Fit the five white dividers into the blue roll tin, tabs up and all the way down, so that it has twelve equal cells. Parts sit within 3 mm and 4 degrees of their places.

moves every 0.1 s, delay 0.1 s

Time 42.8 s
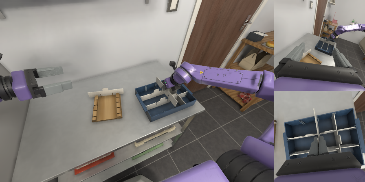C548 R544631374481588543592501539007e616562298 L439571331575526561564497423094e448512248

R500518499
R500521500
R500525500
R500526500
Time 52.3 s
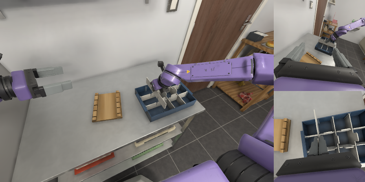C548 R526625367481587545592500539007e604545303 L439571331575525561564497423094e448512248

R500522500499501500500
R499521501
R500519500
R500517499500500500500
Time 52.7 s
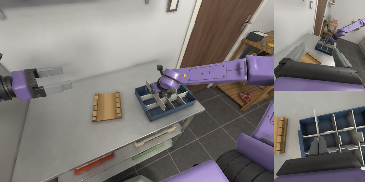C548 R526632367481587545592500538007e603546305 L439571331575526561564497423094e448512247

R500518499
R500521499
R500524500
R500525500
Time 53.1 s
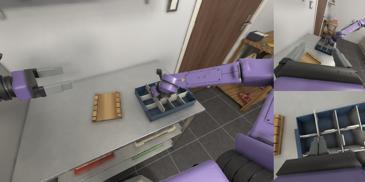C548 R526638367481587545592500538007e601548308 L439571331575525561564497423094e448512248

R500520500
R500513500
hold
hold
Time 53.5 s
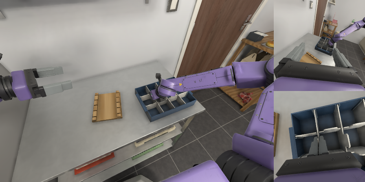C548 R526644367481587545592500539007e600551310 L439571331575526561564497423094e448512247

hold
R500500499500500500517
hold
hold
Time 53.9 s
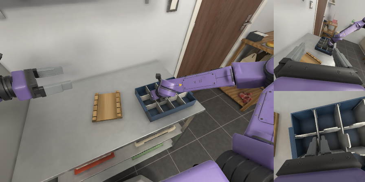C548 R526645367481587545592500539024e600551311 L439571331575525561564497423094e448512248

R500500500
R500498499
R502489495
R504477490
R508461483
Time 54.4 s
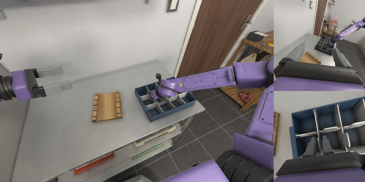C548 R527643366481587545592500539024e600551310 L439571331575525561564497423094e448512247

R510448477500500500536
R510439474
R510435473e531502462
R509436475e531516469
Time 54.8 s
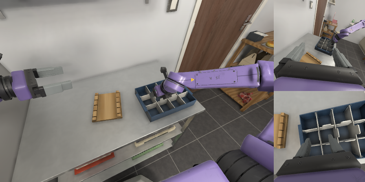C548 R530626360481587546592500538060e608548301 L439571331575525561564497423094e448512248

R509438477e528528477
R508449482e520527486
R506461486e512521493
R504477492
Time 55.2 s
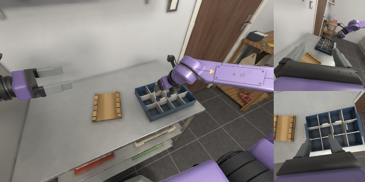C548 R532607353480587546592501539060e618554291 L439571331575525561564497423094e448512248

hold
hold
R500499500
hold
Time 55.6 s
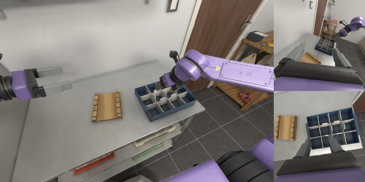C548 R533603351481587545592500539060e620557291 L439571331575525561564497423094e448512248

hold
hold
hold
hold
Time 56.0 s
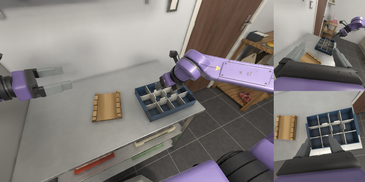C548 R533603351481587545592500539060e619557291 L439571331575525561564497423094e448512248

hold
hold
hold
hold
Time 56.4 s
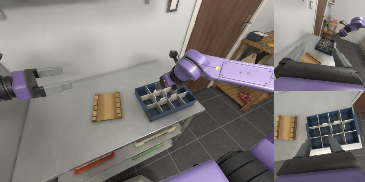C548 R533603351481587545592500539060e619557291 L439571331575525561564497423094e448512248

done
